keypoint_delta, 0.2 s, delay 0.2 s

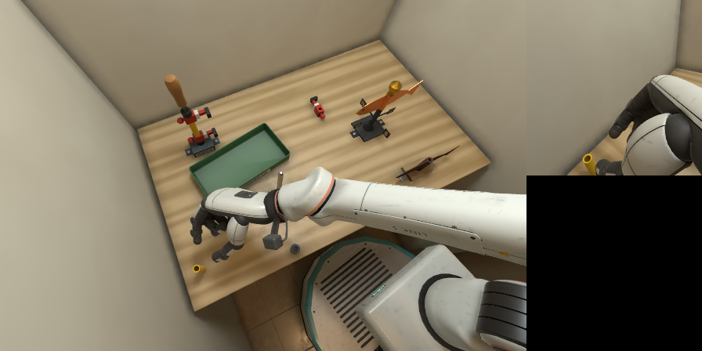R -133 587 72, -45 72 -53, -78 -2 63, 20, tips 21 37 177, 22 96 178, 9 61 105, -14 57 94, -30 56 85. Base. Camera 711, -1 92 39, 100 1 0

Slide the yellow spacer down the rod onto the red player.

R495560495503494491496496496t500501500i499499500m500500500l500500500 B500500500
